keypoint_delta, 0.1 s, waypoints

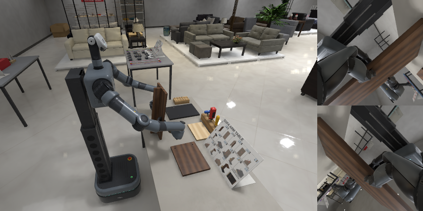R 15 874 1077, -9 -1 100, -100 3 -9, 12, tips 20 32 123, 25 61 125, 6 59 124, -13 56 120. L -36 875 1246, 36 -1 -93, 93 -1 36, 11, tips 18 -32 123, 25 -60 125, 6 -58 125, -13 -56 120. Base. Camera 1799, -1 56 83, 100 1 0

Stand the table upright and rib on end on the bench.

R499498501493496499516497502t503545474i498471485m500487493r501496498 L498499502489500495510501503t505455475i498528486m500515493r501505497 B500500500
